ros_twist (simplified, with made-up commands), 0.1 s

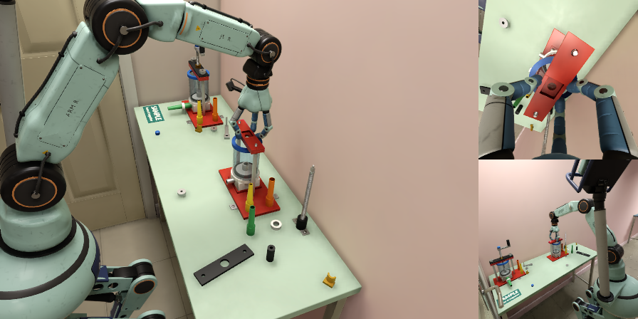R 514 76 198, -4 3 -100, 100 -1 -4, 37, tips 0 -37 147, 17 13 143, -17 13 143. Base. Camera 158 -691 741, 31 73 -60, 93 -36 3

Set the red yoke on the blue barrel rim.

twist: {linear: {x: -0.005, y: -0.003, z: -0.023}, angular: {x: 0.00, y: 0.00, z: 0.00}}
gripper: {position: 0.022}
thumb: {thumb_x: 0.000, thumb_y: -0.011, thumb_z: 0.000}
index: {index_x: 0.016, index_y: 0.006, index_z: 0.001}
middle: {middle_x: 0.000, middle_y: 0.000, middle_z: 0.000}
cmd_vel: {linear: {x: 0.000, y: 0.000}, angular: {z: 0.00}}
